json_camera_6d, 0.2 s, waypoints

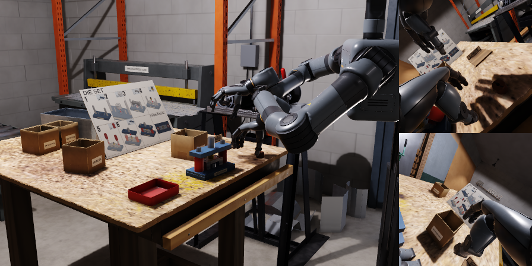R 93 -82 1639, -38 89 24, -91 -41 6, 63, tips 16 7 124, 27 86 125, 6 86 124, -13 40 67. L 188 58 1587, -12 93 36, 70 33 -63, 65, tips 17 -6 124, 27 -87 125, 6 -87 125, -16 -88 121. Base. Camera 499, 0 -97 -24
{"right": {"position": [0.093, -0.082, 1.639], "rotation": [-0.155, 0.192, -0.969, -0.910, -0.410, 0.064], "gripper": 0.063, "thumb": [0.016, 0.007, 0.124], "index": [0.027, 0.086, 0.125], "middle": [0.006, 0.086, 0.124], "ring": [-0.013, 0.040, 0.067]}, "left": {"position": [0.188, 0.058, 1.587], "rotation": [0.700, -0.177, 0.692, 0.705, 0.330, -0.628], "gripper": 0.065, "thumb": [0.017, -0.006, 0.124], "index": [0.027, -0.087, 0.125], "middle": [0.006, -0.087, 0.125], "ring": [-0.016, -0.088, 0.121]}, "base": [0.000, 0.000, 0.000]}

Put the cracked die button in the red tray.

{"right": {"position": [0.100, -0.091, 1.655], "rotation": [-0.194, 0.191, -0.962, -0.903, -0.418, 0.099], "gripper": 0.062, "thumb": [0.016, 0.007, 0.124], "index": [0.027, 0.086, 0.125], "middle": [0.006, 0.086, 0.124], "ring": [-0.013, 0.041, 0.066]}, "left": {"position": [0.197, 0.056, 1.595], "rotation": [0.727, -0.164, 0.666, 0.675, 0.342, -0.653], "gripper": 0.065, "thumb": [0.017, -0.009, 0.124], "index": [0.028, -0.088, 0.125], "middle": [0.006, -0.087, 0.125], "ring": [-0.016, -0.087, 0.121]}, "base": [0.000, 0.000, 0.000]}
